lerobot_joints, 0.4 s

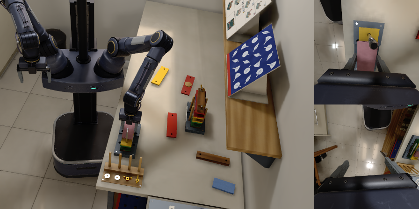R joints -9 6 6 96 -20 84 18, 391 -213 382, 0 0 -100, 0 100 0, 110. L joints 26 43 31 102 -55 53 22, 471 231 104, 0 1 -100, 26 96 0, 56. Torso joints 568. Base. Camera 1623 23 1535, -66 19 -72, 15 98 13
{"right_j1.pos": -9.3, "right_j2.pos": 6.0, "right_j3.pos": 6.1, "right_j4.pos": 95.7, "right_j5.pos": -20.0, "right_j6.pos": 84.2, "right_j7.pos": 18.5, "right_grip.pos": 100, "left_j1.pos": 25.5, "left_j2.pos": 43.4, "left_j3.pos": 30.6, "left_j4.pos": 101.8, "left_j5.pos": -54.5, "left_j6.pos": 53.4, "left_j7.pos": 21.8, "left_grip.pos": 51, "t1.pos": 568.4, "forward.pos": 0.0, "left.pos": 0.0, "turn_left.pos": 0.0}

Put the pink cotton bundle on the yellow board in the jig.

{"right_j1.pos": -9.3, "right_j2.pos": 6.0, "right_j3.pos": 6.1, "right_j4.pos": 95.7, "right_j5.pos": -20.0, "right_j6.pos": 84.2, "right_j7.pos": 18.5, "right_grip.pos": 100, "left_j1.pos": 25.6, "left_j2.pos": 43.7, "left_j3.pos": 30.4, "left_j4.pos": 101.7, "left_j5.pos": -54.7, "left_j6.pos": 53.2, "left_j7.pos": 21.7, "left_grip.pos": 62, "t1.pos": 568.4, "forward.pos": 0.0, "left.pos": 0.0, "turn_left.pos": 0.0}
